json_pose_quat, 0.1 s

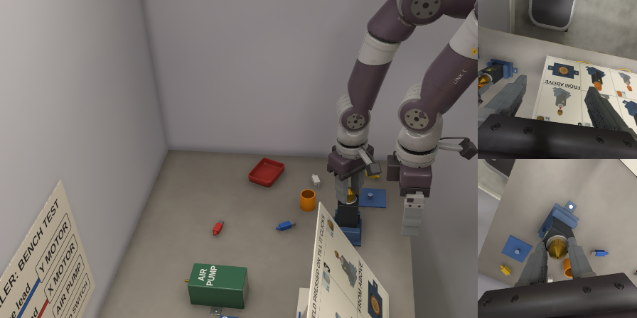R 440 -131 130, 0 0 -100, 73 68 0, 35. L 336 99 298, 0 0 -100, 0 100 0, 94. Base. Camera 459 957 1088, 16 -77 -62, -99 -15 -7
{"right": {"position": [0.440, -0.131, 0.130], "rotation": [0.001, -0.397, -0.918, 0.002], "gripper": 0.035}, "left": {"position": [0.336, 0.099, 0.298], "rotation": [0.001, 0.000, -1.000, 0.000], "gripper": 0.094}, "base": [0.000, 0.000, 0.000]}

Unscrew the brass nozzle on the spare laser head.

{"right": {"rotation": [-0.002, -0.601, -0.800, -0.001]}}
